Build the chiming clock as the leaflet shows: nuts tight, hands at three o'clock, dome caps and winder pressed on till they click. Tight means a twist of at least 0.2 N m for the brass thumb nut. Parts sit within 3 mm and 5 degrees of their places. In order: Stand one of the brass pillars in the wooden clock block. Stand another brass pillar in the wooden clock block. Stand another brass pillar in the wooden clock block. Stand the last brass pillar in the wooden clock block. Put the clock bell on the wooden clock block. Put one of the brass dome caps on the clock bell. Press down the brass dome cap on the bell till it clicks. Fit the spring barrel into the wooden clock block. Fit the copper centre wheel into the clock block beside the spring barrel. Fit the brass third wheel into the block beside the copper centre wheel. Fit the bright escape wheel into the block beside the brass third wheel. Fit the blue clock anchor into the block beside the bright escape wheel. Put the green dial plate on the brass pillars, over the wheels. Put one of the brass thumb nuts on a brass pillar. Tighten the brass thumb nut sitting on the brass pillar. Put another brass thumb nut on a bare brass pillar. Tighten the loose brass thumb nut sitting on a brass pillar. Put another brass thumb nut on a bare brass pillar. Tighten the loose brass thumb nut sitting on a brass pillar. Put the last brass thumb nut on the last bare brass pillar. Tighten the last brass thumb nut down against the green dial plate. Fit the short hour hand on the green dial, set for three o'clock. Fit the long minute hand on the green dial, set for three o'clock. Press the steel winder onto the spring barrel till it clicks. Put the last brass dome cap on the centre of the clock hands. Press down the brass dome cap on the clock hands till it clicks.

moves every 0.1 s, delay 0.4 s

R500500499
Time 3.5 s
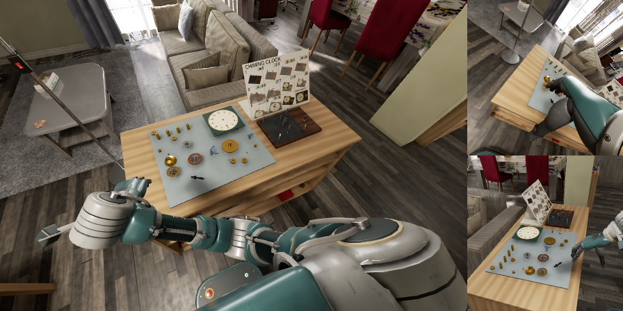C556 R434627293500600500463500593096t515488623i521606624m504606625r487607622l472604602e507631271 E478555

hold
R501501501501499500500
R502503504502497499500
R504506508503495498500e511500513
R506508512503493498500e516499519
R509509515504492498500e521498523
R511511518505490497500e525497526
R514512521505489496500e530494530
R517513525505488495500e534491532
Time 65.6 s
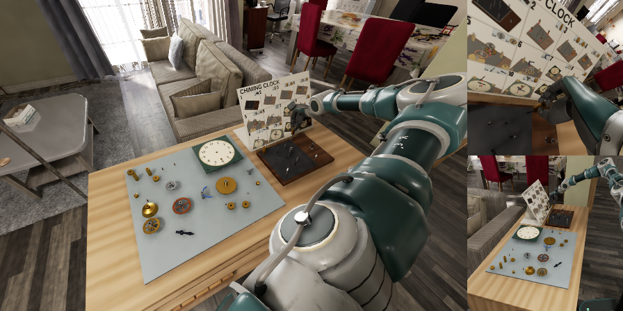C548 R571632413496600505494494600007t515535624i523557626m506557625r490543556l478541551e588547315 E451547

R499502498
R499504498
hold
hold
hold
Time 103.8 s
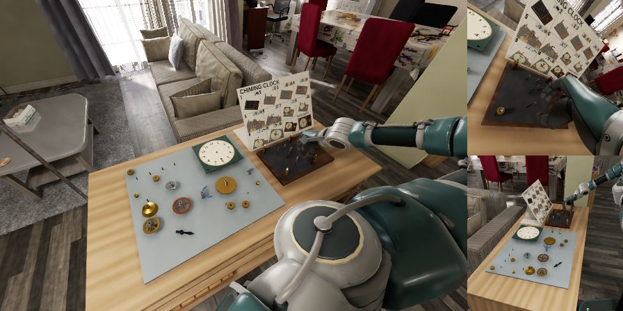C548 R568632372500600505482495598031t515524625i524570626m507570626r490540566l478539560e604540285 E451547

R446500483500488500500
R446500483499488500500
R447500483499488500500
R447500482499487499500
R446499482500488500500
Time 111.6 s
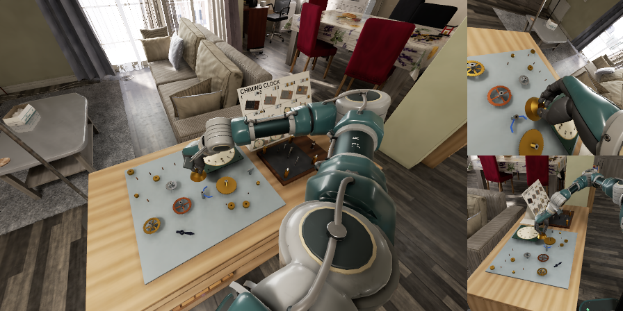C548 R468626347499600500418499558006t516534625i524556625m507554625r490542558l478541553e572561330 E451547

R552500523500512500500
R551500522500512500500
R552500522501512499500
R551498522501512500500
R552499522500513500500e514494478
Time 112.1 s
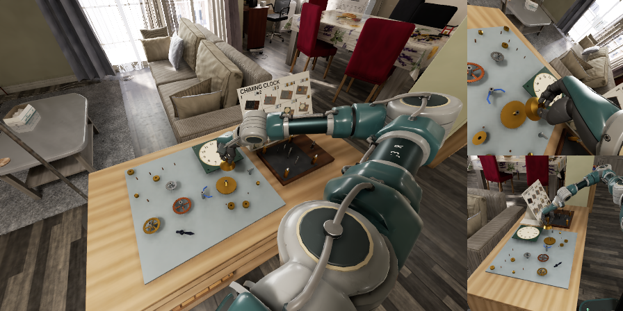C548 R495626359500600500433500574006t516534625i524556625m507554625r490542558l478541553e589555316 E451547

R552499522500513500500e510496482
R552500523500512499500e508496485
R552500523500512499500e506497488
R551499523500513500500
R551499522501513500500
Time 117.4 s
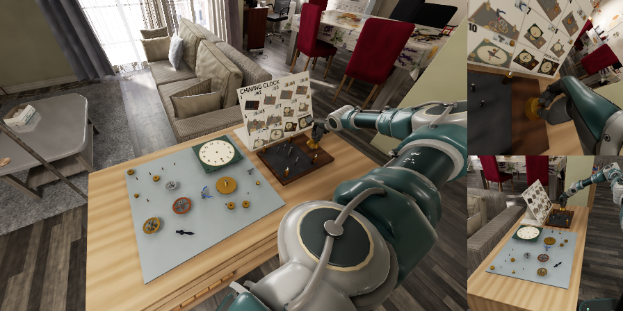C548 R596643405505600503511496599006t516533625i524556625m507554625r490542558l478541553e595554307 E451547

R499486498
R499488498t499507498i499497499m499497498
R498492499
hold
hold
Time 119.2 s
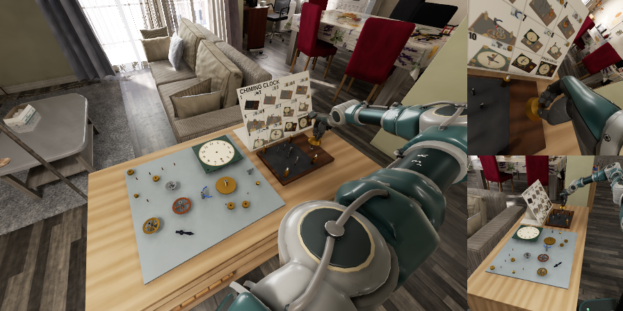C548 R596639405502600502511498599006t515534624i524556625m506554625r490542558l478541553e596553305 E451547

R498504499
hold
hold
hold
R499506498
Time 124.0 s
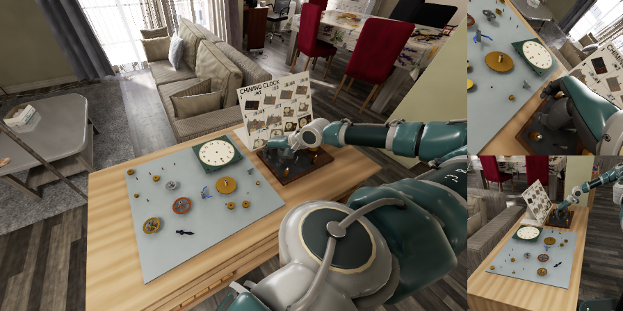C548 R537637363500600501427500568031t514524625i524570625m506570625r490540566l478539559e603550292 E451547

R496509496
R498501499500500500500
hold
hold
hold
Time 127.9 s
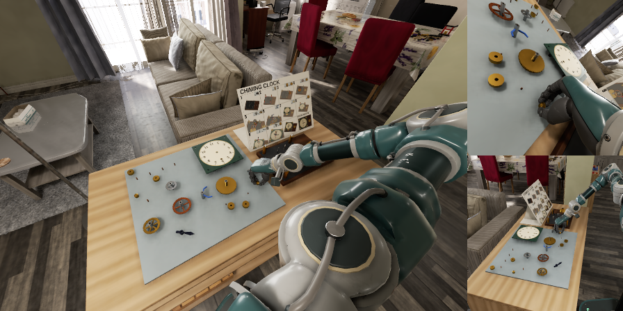C548 R526658355500600500416500554007t515535624i524557626m506557625r490541557l479541552e595555307 E451547

R502477501500501500500
R511468507500504500500e513493479
R521467514500508500500e515496474
R530467521500511500500
R535469524500513500500
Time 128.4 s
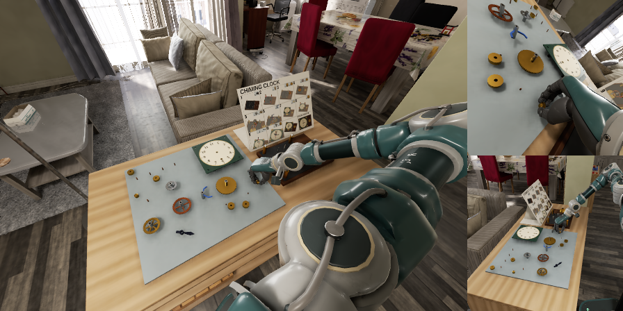C548 R526657356500600500416500554007t515535624i524557626m506557625r490542556l478542551e596555307 E451547

R538471527500514500500
R540476529500514500500
R542484530500514500500
R544492531500515499500e501506499
R545497532500516499500
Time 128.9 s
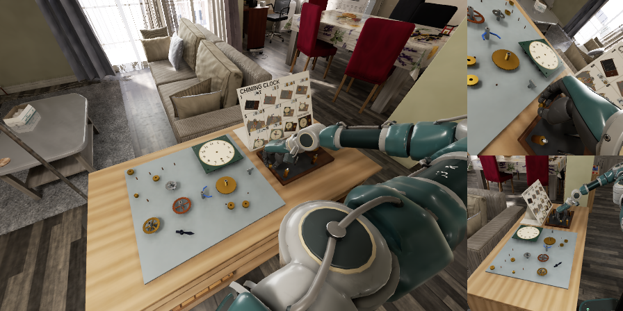C548 R540639365500600500426500568007t515535624i524557626m506557625r490543556l478542551e602551295 E451547

R545499532500516499500
R545500532500516499500
R545501532501516499500
R545502532501516500500
R545502531501516500500i499495498m500497499
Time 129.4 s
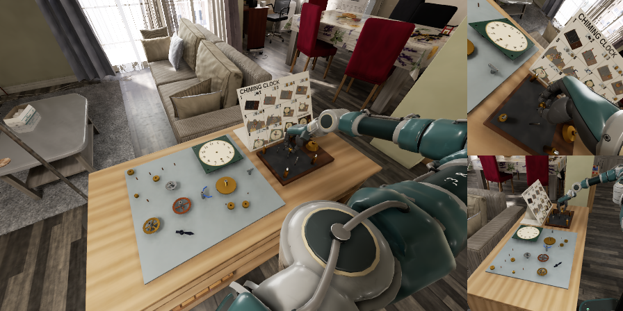C548 R560634380500600500444500583007t515535624i524557626m506557625r490543556l478542551e603552291 E451547

R543504530501515499500
R538506528501514499500
R526512519500510499500
R513516509500505499500
R504512502
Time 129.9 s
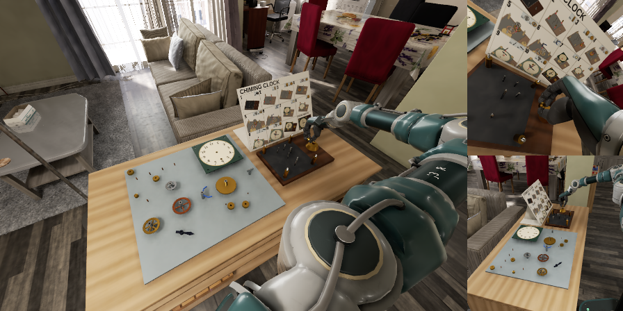C548 R586635398499600500472500596007t515535624i524557626m506557625r490543556l478542551e600555298 E451547

hold
hold
hold
hold
R498499499
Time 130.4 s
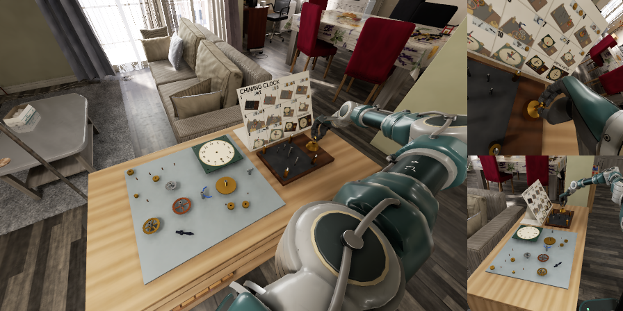C548 R596641405499600500484500599007t515535624i524557626m506557625r490543556l478542551e596560306 E451547

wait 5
R499497498
hold
hold
hold
R499501498499500500500
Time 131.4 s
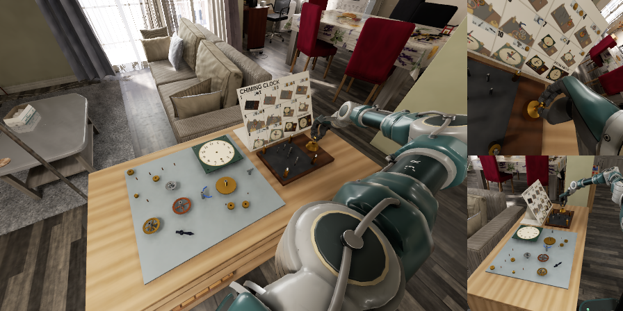C548 R596641405500600500484500599007t515535624i524557626m506557625r490543556l478542551e596560306 E451547

R499502498497500500500
R499502499496500500500
R499501500497500500500
R499501499498500500500
hold
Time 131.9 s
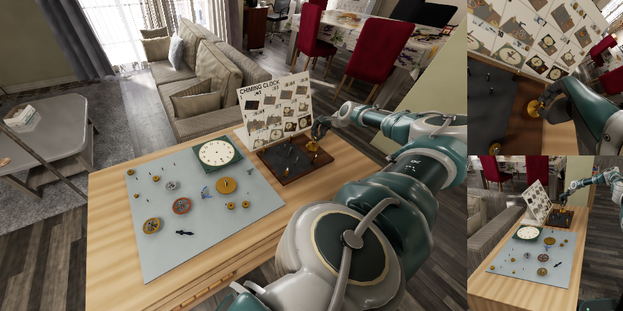C548 R596641405500600499484501599007t515535624i524557626m506557625r490543556l478542551e596560306 E451547

R499502498
R499504498
R499503498
hold
R499499498
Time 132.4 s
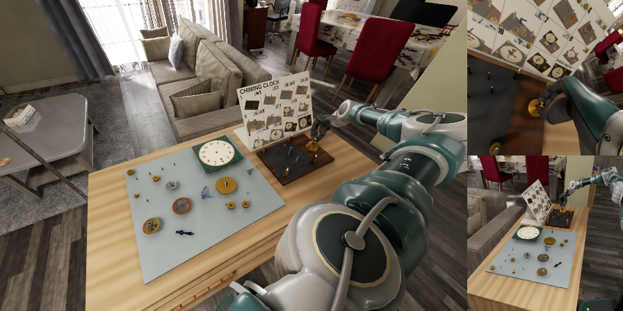C548 R596642405499600495484505599007t515535624i524557626m506557625r490543556l478542551e594560308 E451547

hold
Rt501512496i498493497m500496498r500500501l501500501
R498500498t502522491i497488495m500491496r500499501
R498501498t502521492i498489496
R499501499t501507498i500496499m500497499r500500499l500500499
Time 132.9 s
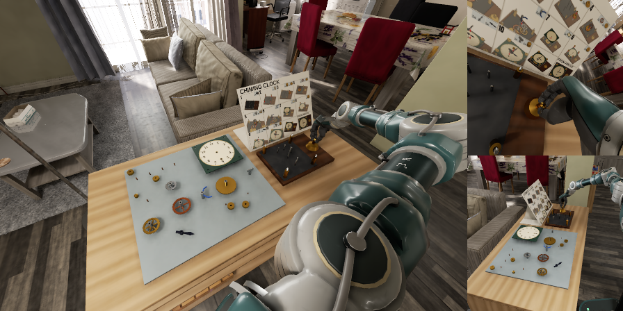C548 R597644404499600495484505598007t515535624i524557626m506557625r490543556l478542551e594561309 E451547

Rt501498500i500501500m500501500r500501499
Rt501497500i500502500m500502500
Rt500498500i500503500m500503500
Rt500498500i500503500m500503500
Rt500495500i500506500m500505500r500499501l500499501
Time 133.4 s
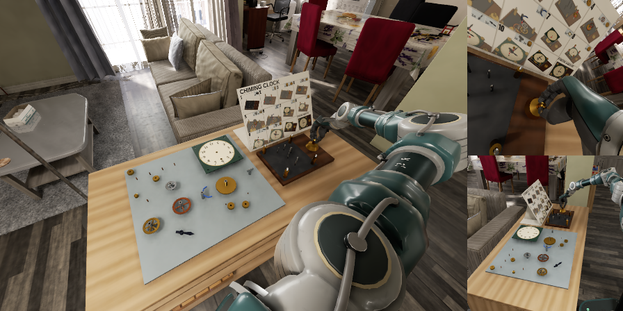C548 R597645405499600495484505599006t515535624i524557625m506557625r490543556l478542551e593561309 E451547

Rt500495500i500506500m500505500r500500503l500499503
Rm500504500r500499505l501498506
Rr500497505l500500504
Rr500498505l500500502
Rr500499504l500500502
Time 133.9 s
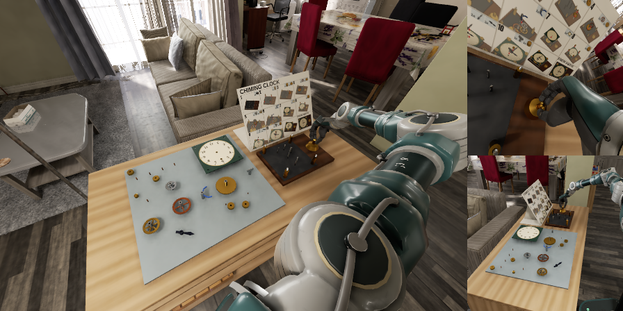C548 R597645405499600495484505599018t515530624i524563625m506563625r490543557l478541551e593561309 E451547

R498498497r500500502
R498494497503500500500r500500502
R498488497506500499500l500500502
R498484497
R498485497r500500501l501500501
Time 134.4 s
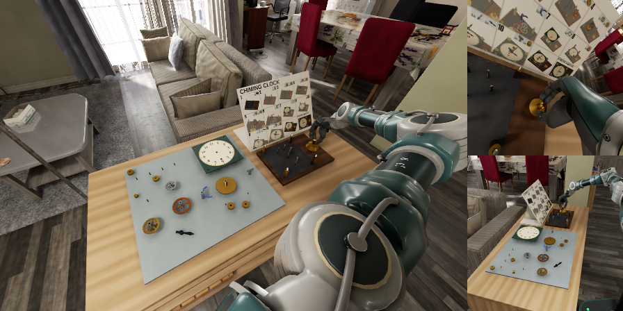C548 R597645405499600495484505599023t515528624i524566625m506566625r490540564l478540556e593561309 E451547

R498491499l501499501
R499496499
hold
Rt500502500i500497500m500497500
Rt500505500i500494500m500495500
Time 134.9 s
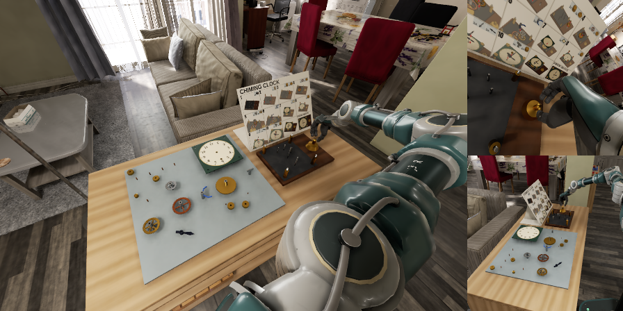C548 R596640404501600500484500599023t515528624i524566625m506566625r490540566l478540559e596559305 E451547

Rm500495500
Rt500504500i499494500m500495500
Rt500504500i500494500m500495500
Rt500504500i500494500m500495500
Rt500504500i500494500m500495500
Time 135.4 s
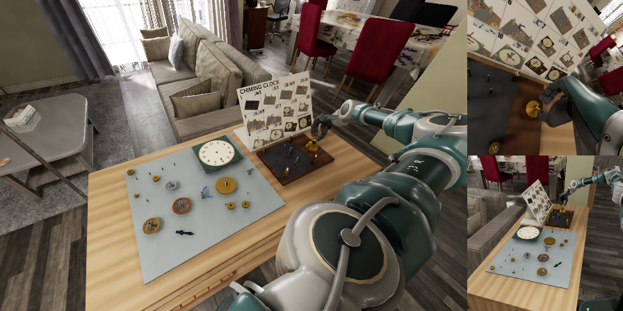C548 R596639404500600500484500599018t515530624i524563626m506563625r490540566l479539560e596559305 E451547

Rt500504500i500495500m500495500
Rt500504500m500495500
Rt500504500
Rt500504500
R499501499t500503499i499497499m500498499
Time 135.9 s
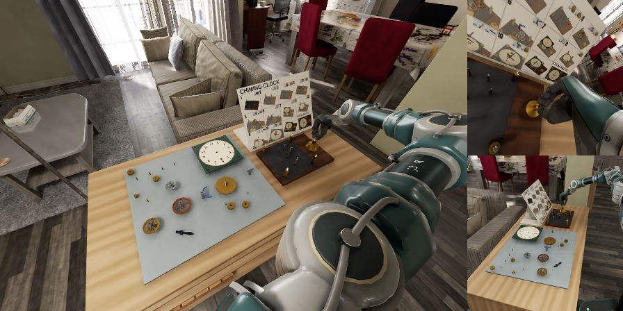C548 R596639404500600500484500599002t515537624i524553626m506554626r490540566l479539560e596559305 E451547

R498504499t501513495i498493497m499493496r500500498l500500498
R498505498t502522490i496488495m499489494r500500497l500500497
R498505498t504531483i495485492m498485490r500500497l501500497
R499504498t504530484m498486491r500500497l501501497
R499504499r500500497
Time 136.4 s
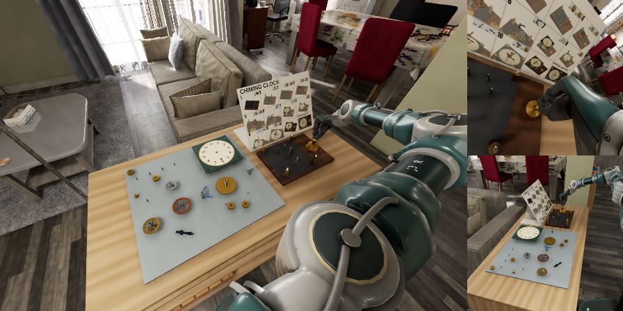C548 R597640405500600500484500599000t515541624i524550626m506550625r490540566l479539560e596559305 E451547

R499503498t503524487i495488494m498489493r500500497l500500498
R498504499t503526486i494488494m498488493r500500497l500500498
R498504499500500500500t503527485l500500498
Rt502521489i493488495m498489494r500501497l500501498
Rt501517492i494491496m499491495
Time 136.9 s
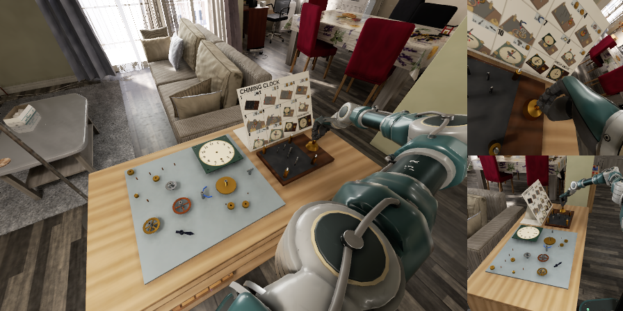C548 R597642405500600500484500599000t516545623i526548624m506548624r490540561l479540555e596560306 E451547

Rt500511495i495493497m499494497r499502499
Rt500506498i496495498m500497499r499501501l500500501
R499505500t501501500i498496499m502500501r500500502l500500502
R499508499r500500503l500499503
Rr500500503
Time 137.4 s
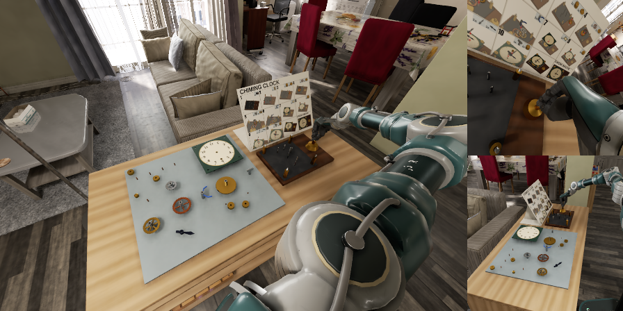C548 R597642405500600500484500599000t515546622i525548625m504546623r490541557l479541552e596560307 E451547

Rm500499499l501499502
hold
Rr500499501
hold
R499502498
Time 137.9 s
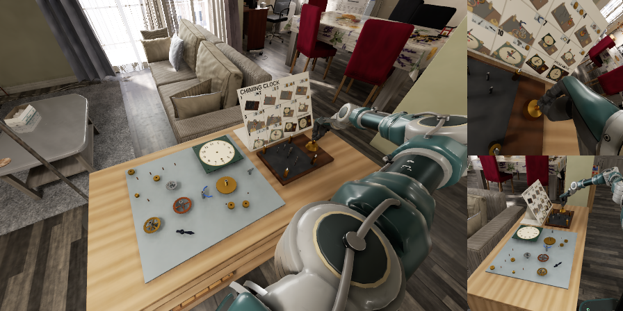C548 R597642406500600501484499599000t516545623i524550625m506546624r490541561l478540555e596561308 E451547

R499496498
R499492498
R498491498i499500500m500500499l500501500
R498492497t500499500i500504501m500505501l500500501
Rt500491501i501509500m500512501r500500502l500500502
Rt499484501i500510499m500512501l500499503
Ri500512499m500514501r500500502l500500502
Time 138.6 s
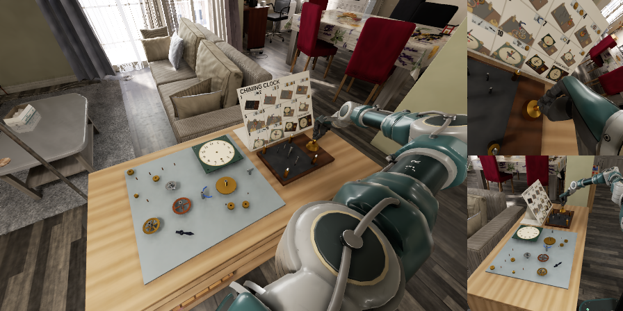C548 R597641404500600500484500599000t516544623i524549625m506547624r490540562l479539556e596559306 E451547

Ri500510500r500500502l500500502
R498499499
hold
R498500499
R499504498
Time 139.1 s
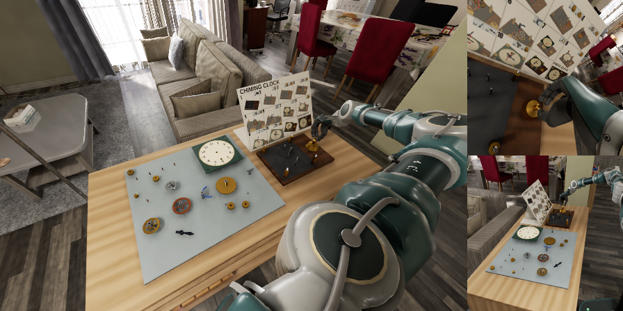C548 R597640404500600500484500599018t515530624i524562625m506563625r490540565l478539559e596559305 E451547

R499509498
R499511499
R498510499
R498505499
hold
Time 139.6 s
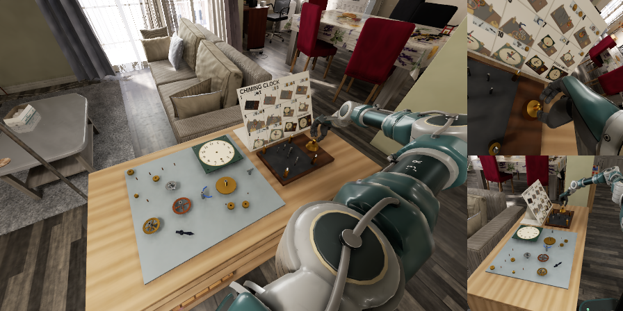C548 R597641404500600500484500599022t515528624i524566625m506565625r490540566l478539560e596559306 E451547

R499499498
Rt500502500i500497500m500497500
Rt500504500i500495500m500495500
Rt500504500i500495500m500495500
Rt500504500i500494500m500495500
Rt500503500i500494500m500495500
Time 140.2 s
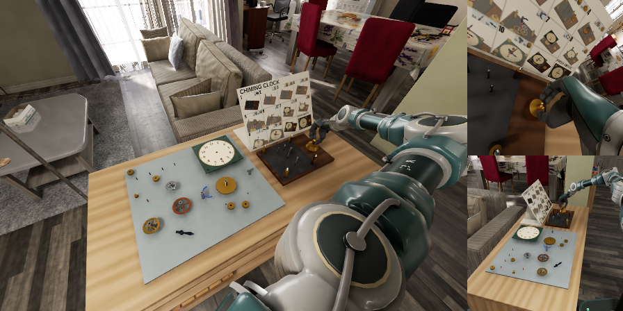C548 R596645405500600500484500599022t515528624i524566625m506565625r490540566l478539560e595561307 E451547

Rt500503501i499494500m500495500
Rt500501501i499494500m500497500
Rt500503499i499498499m500498499l501500499
Rt501508497i499496498m500497498r500500498l501500498
Rt501512496i499495497m500495497r500500497l501500497
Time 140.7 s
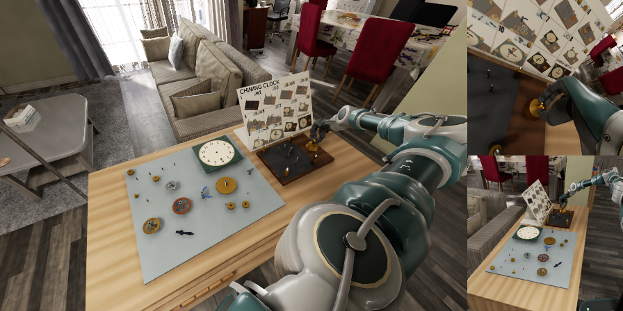C548 R596645405500600500484500599009t515533624i524558626m506558626r490540566l478539560e595561307 E451547

Rt501510496r500500497
Rt501511497i499493498m500494498r500500497l501500497
Rr500500497
Rr500500497l500500498
Ri498494498m500494497r500500497l500500498
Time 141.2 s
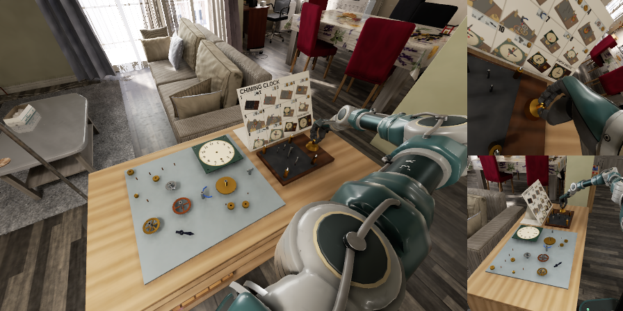C548 R596645405500600500484500599007t515535624i524556625m506557625r490540563l479539558e595561307 E451547

hold
Rr500501497l500501498
hold
R499497498
R499496498r499501499l500501499
hold
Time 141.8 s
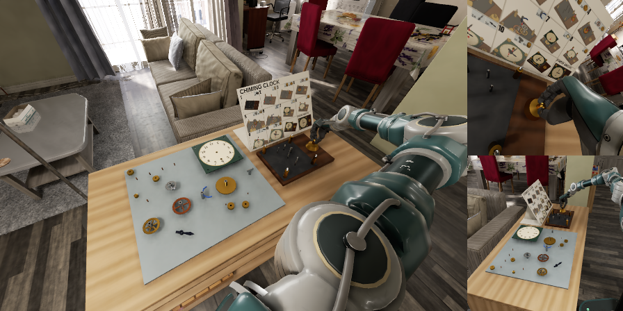C548 R596645405500600500484500599006t515535624i524556626m506556625r490540559l479539554e595561307 E451547

hold
R498498498t501511496r500502499l500501499
R498499498
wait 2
Rt501508498i499495498m500495498
Rt500503499i500498499m500498499
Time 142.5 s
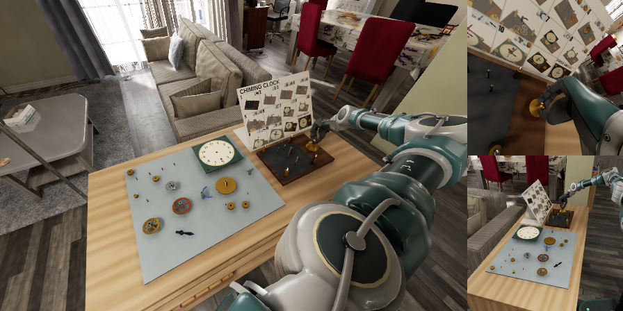C548 R596645404500600500484500599006t515535624i524556626m506556625r490542556l478541551e595561306 E451547

Rt500499500i500501500m500501500
Rt500499500i500502500m500501500
Rt500498500i499502500m500502500
Rt500498500i500502500m500502500
Rt500495500i500507500m500507500r500499501l500499501
R499499498t500494500i500509500m500508499r500499502
Rt500497500r500498506l501498505
Ri499503500m500502500r500499504l501499503
Rr500499507l501499506
Rr500499505
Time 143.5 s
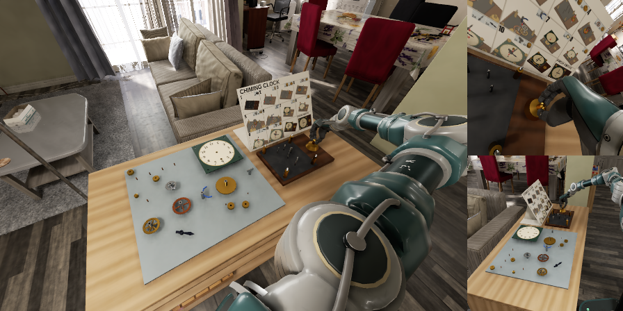C548 R596645405500600500484500599015t515531624i524560626m507561626r490543556l478542551e595561307 E451547

Rr500499503l500499504
Rr500500502
Rr500500501
R498497498t500497500i500502500m500503500
R495489496
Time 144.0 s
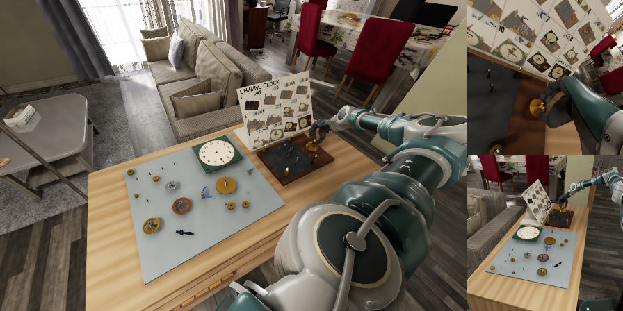C548 R596645405500600500484500599024t515527624i524567626m507567625r490541564l479539558e595561307 E451547

R489482492500498500500
R475484485500494500500
R460491479500491500500
R451496475500489500500
R450497473500488500500
R450498473500488501500
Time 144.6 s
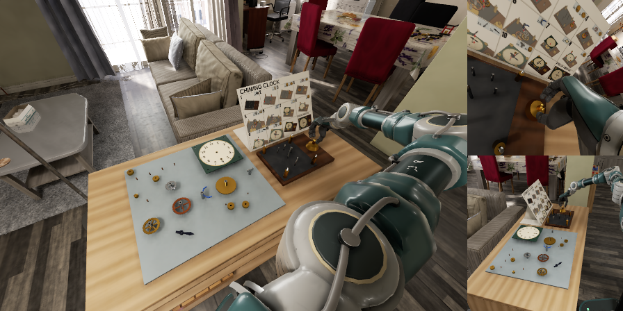C548 R594640403500600500482500598029t515525624i523569626m507569625r490540566l478539560e596559305 E451547

R450498474499488501500e502497496
R450499474499489500500
R450499475500489500500
R450500474500488500500
R450500474500488501500
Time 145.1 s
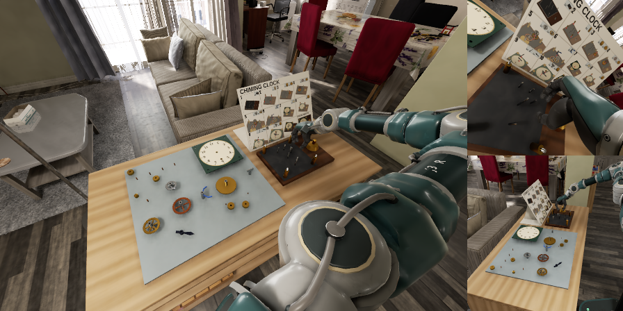C548 R570639391500600501463499593029t515525624i523569626m507569625r490540566l478539560e600552299 E451547

R450500473499488501500
R450499474499488500500e497505507
R449499474500488500500
R449500474500489500500
R450501474500489500500
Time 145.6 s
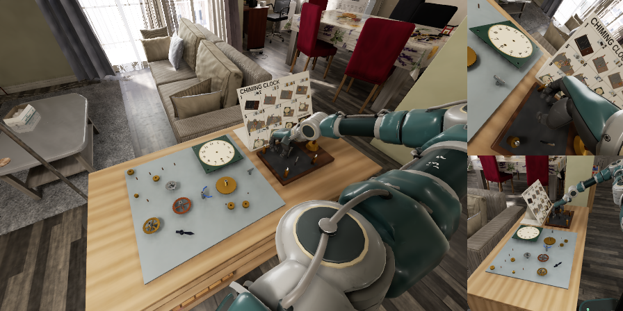C548 R545638378500600501444500583029t515525624i523569626m507569625r490540566l478539560e599548300 E451547

R450501474500488501500
R450501474500488501500
R451501474500488500500
R452501474500489500500
R455503476500489500500
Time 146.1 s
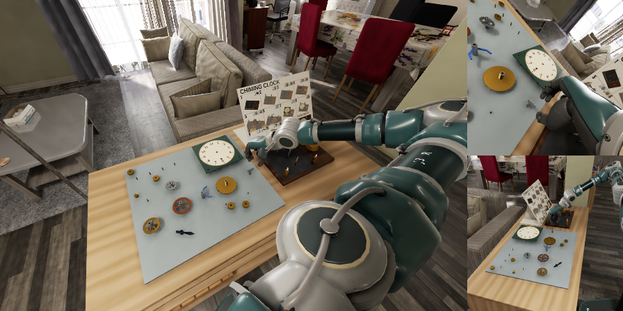C548 R520638366500600500429500570029t515525624i523569626m507569625r490540566l478539560e596551305 E451547

R467509482500492500500
R481514489500495500500
R493511494
R498504497
hold
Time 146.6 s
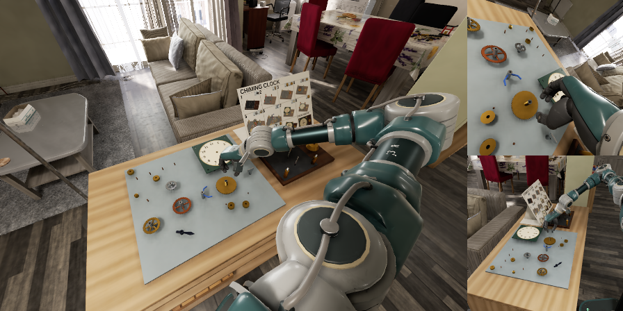C548 R498639355500600500417500556029t515525624i523569626m507569625r490540566l478539560e588556317 E451547

hold
hold
hold
hold
hold
hold
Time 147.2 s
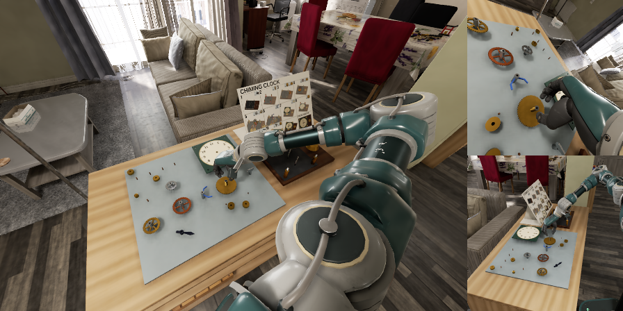C548 R493643352500600500415500552029t515525624i523569626m507569625r490540566l478539560e584557321 E451547

R501500499
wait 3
R500508499t500505500i500494500m500495500
R500515499
R500518499t500502500i500498499m500498500
R500516499t501505499i500497499m500498499r500500499l501500499
R500515499t500501500i500499500m500498500r499500500l501500500
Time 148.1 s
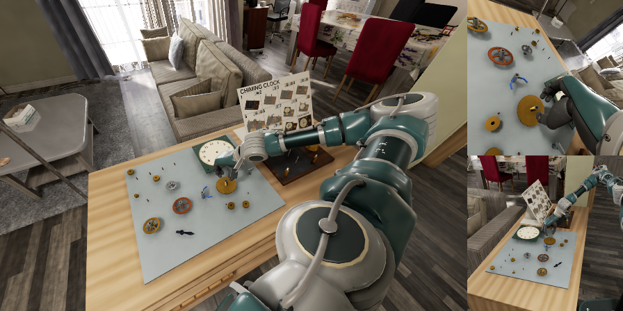C548 R493643352500600500415500552029t515525624i523569626m507569625r490540566l478539560e584557320 E451547

R500514499t500502500i500498500m500498500r500500499
R500508499t500505499i500497499m499496499r500500498l500501498
R500503498t500500501i500501500m499500500r500500501l500501500
Rm500501500r500500501l500500501
Rt500500501i500499501m500498501
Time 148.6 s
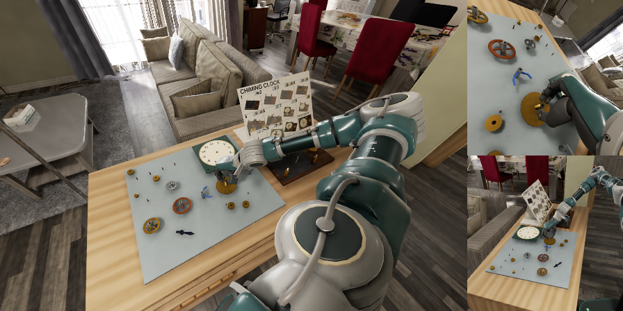C548 R493652352500600500415500552018t515531624i524563625m507564625r490540566l479539559e581559323 E451547

Rt500506500i500496500m500496500
Ri500495500m500495500
Rt500506500i500494500m500495500
Rt500500499i500495500m500495500
Ri500499500m500495500
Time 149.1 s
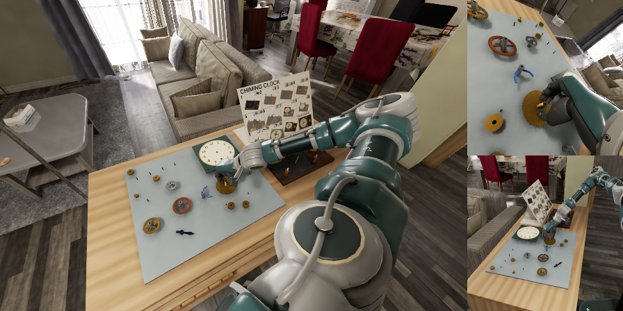C548 R493654352500600500415500552016t515531625i524563626m506563625r490540566l479539560e580560324 E451547

Rt500500499m500495500
Rt500506499i499496499m500500499
Rt501510498i499494498m500499498r500500497l500500498
Rt501508498l501500497
Rr500500497
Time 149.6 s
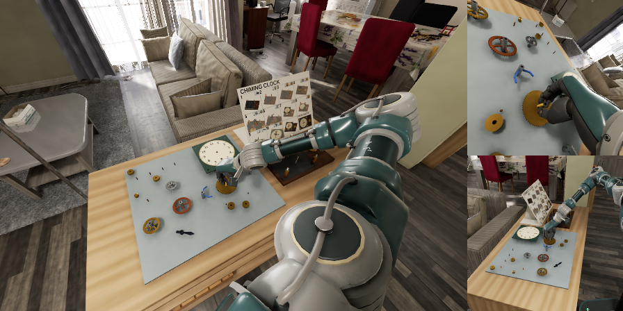C548 R493654352500600500415500552006t515535624i524557626m506555626r490540566l479539560e580560324 E451547

Rr500500497l501501497
hold
R500497499
R501487499r500501498l500501498
R504475500500501500500
R514466503500505500500t501507498r500501498
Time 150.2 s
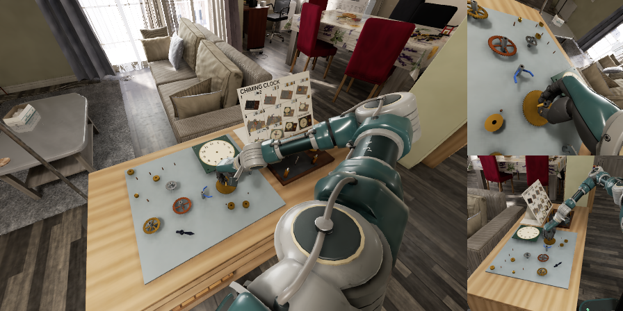C548 R493654352500600500415500552004t515536624i524556626m506554625r490540563l479539557e580560324 E451547

R525463506500510500500m500497499l500500499e528489473
R535462510500514500500t501508498r500501498
R539463511500516500500l500500499
R543466512500517500500m500496498l500501499
R544471513500518500500t500508498
